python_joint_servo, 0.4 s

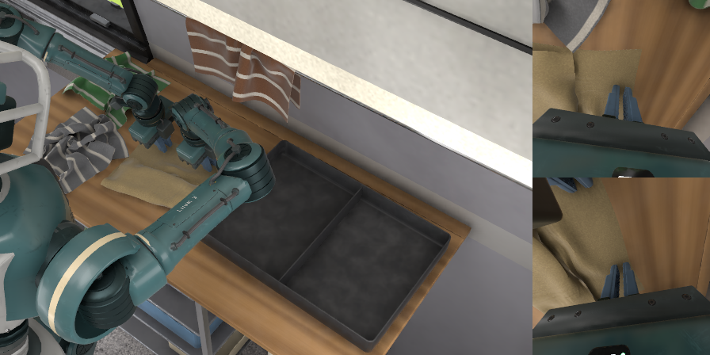R joints 93 9 -114 78 86 -63 -18, 531 -14 16, 21 0 -98, 98 -2 21, 8. L joints 98 24 -121 93 84 -58 -19, 512 108 16, 21 0 -98, 98 -1 21, 9. Torso joints 379. Base. Camera -255 -763 1290, 51 38 -78, 60 -80 0
right.servo_j([1.621, 0.163, -1.994, 1.362, 1.500, -1.099, -0.306])
right.gripper.move(0.008)
left.servo_j([1.718, 0.425, -2.114, 1.623, 1.469, -1.008, -0.337])
left.gripper.move(0.009)
torso.move(0.379)
base.move(0.000, 0.000, 0.000)

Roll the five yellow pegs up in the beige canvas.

right.servo_j([1.614, 0.165, -1.993, 1.341, 1.503, -1.097, -0.328])
right.gripper.move(0.009)
left.servo_j([1.703, 0.403, -2.102, 1.566, 1.487, -1.011, -0.373])
